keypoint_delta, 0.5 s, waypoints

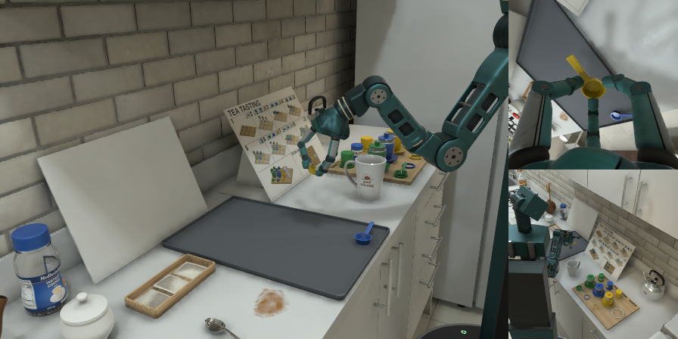R 143 401 1112, -35 93 -7, 91 33 -27, 33, tips 0 -25 152, 21 12 152, -21 12 152. Base. Camera 539, -2 34 94, 100 5 0

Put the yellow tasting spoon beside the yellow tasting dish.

R501500500512504496486495503t500509497i492494496m509490495 B500500338
